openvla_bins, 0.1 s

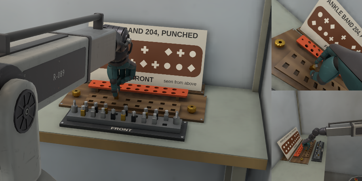R -59 -1 1391, -3 91 40, 19 -39 90, 9, tips 15 28 122, 15 68 123, 6 36 86, -8 31 78, -18 32 70. Base. Camera 604, 3 -91 -41

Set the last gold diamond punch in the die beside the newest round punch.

128 129 128 128 128 128 25 128 128 128 128 128 128 128 128 128 128 128 128 128 128 128 128 128 128
